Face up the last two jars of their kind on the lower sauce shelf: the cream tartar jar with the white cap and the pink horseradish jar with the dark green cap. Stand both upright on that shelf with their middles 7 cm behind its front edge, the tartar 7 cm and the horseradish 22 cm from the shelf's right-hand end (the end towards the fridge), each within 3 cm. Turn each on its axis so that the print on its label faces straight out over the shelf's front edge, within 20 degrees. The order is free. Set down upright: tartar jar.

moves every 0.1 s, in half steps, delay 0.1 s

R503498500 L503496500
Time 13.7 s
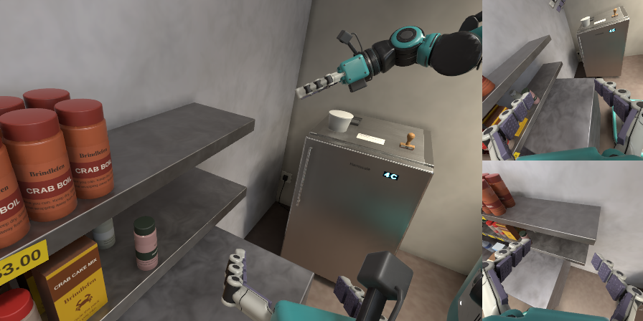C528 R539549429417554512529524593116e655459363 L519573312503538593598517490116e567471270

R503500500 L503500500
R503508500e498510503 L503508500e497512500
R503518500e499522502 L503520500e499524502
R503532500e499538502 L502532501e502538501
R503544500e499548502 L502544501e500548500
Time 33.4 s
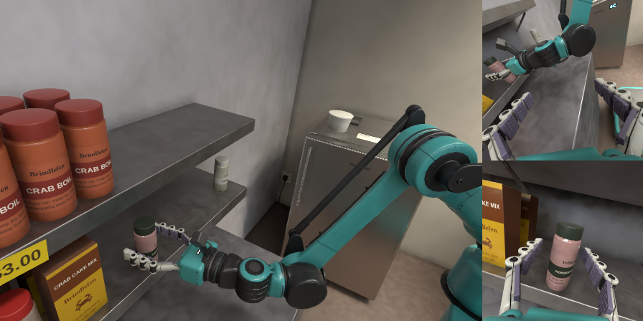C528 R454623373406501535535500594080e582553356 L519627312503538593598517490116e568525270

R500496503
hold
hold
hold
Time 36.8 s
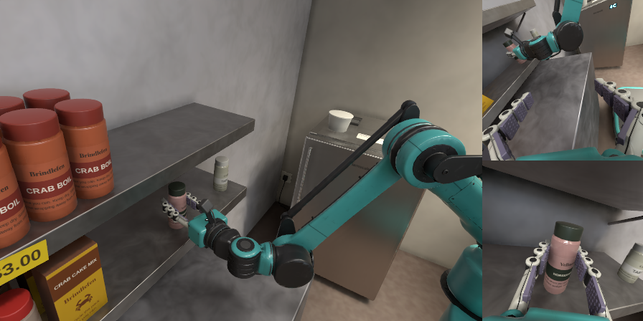C528 R468620412435500576576500565044e582552363 L519627312503538593598517490116e568525270

R547496613500546500500
R536496581502534501500
R521494544
hold
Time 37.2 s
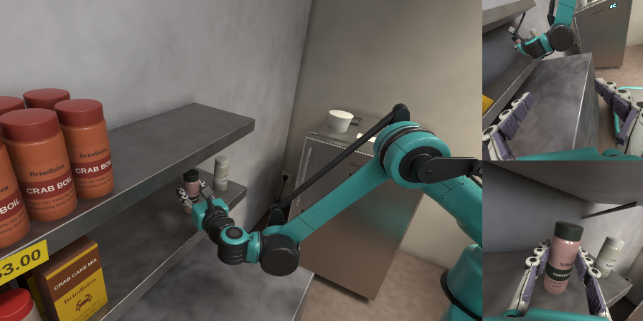C528 R474620427452500588588500548044e580555366 L519627312503538593598517490116e568525270

hold
hold
hold
R502504501
R502512501
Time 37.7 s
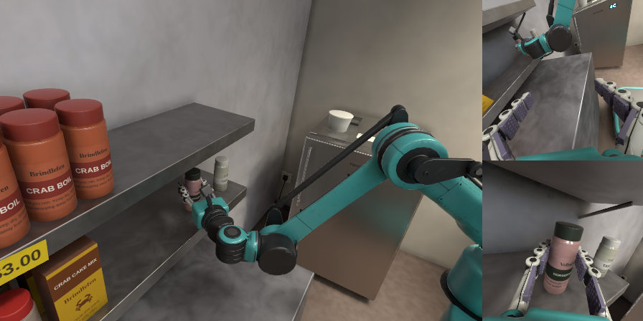C528 R474620427453500588588500547044e580556367 L519627312503538593598517490116e568525270

R502516501500502500500
R503514500
R503508500
hold
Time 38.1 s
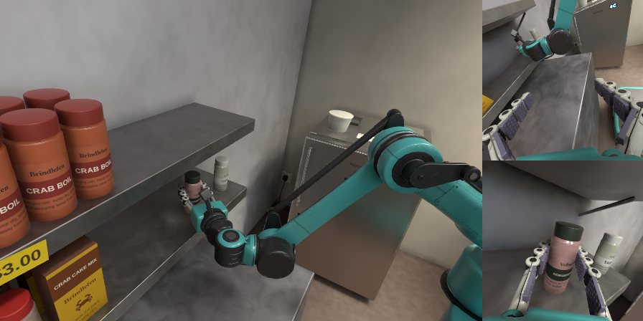C528 R474623427454499589589500546044e578558367 L519627312503538593598517490116e568525270

hold
R502498501499500502536
hold
hold
R503498500500500500500
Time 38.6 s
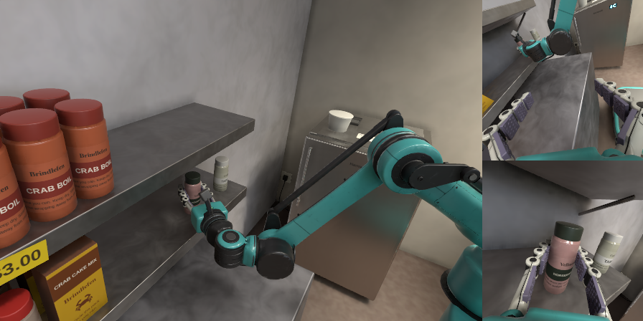C528 R474623427454500589589500546052e578558367 L519627312503538593598517490116e568525270

hold
hold
hold
hold
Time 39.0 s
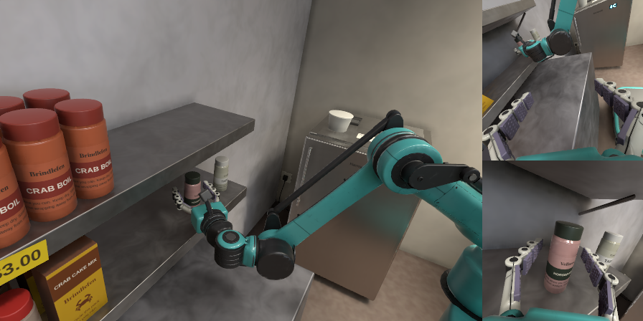C528 R474624427454500589589500546080e578558367 L519627312503538593598517490116e568525270

R517494472
R532490443
R545488416
R554486405
R556486399
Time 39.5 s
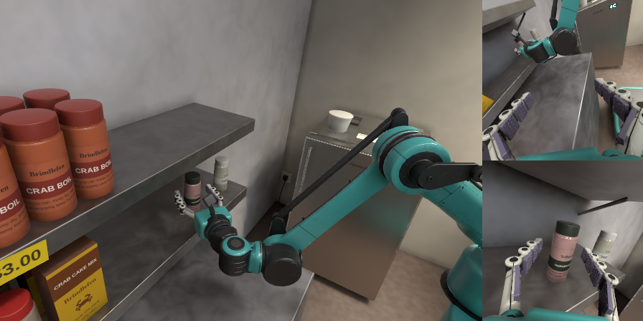C528 R478623418454500589589500546080e580554361 L519627312503538593598517490116e568525270

R557484398
R558482396
R556484402500500500500
R540486430
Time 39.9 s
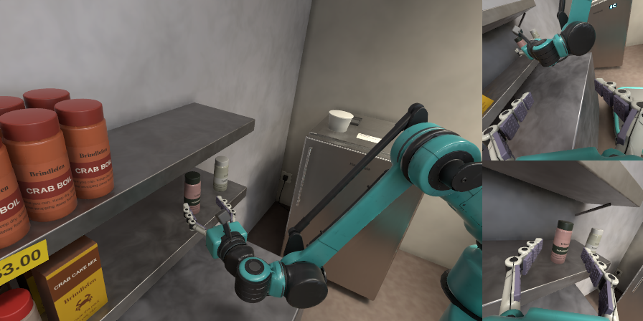C528 R487621401454500589589500546080e584549352 L519627312503538593598517490116e568525270

R522492462
hold
hold
R503496500
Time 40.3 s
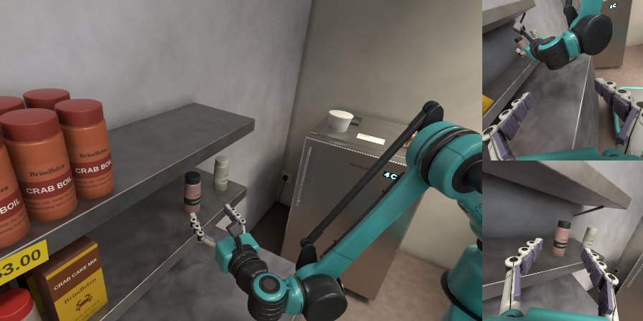C528 R491620394454500589589500546080e586548350 L519627312503538593598517490116e568525270

hold
hold
hold
hold
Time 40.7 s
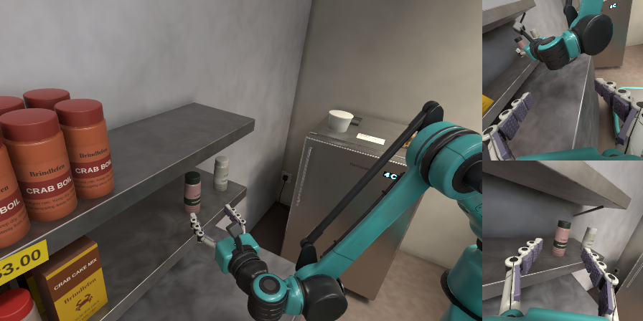C528 R491620394454500589589500546080e586548349 L519627312503538593598517490116e568525270

hold
hold
hold
hold
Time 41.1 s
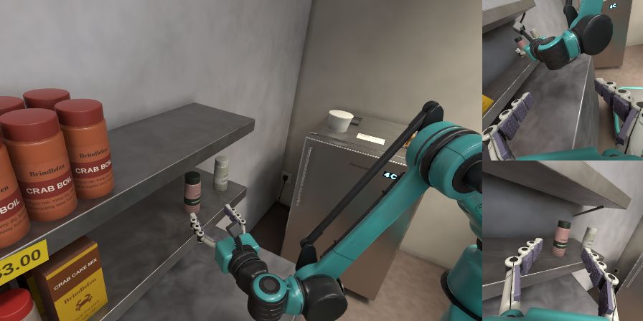C528 R491620394454500589589500546080e586548349 L519627312503538593598517490116e568525270

done
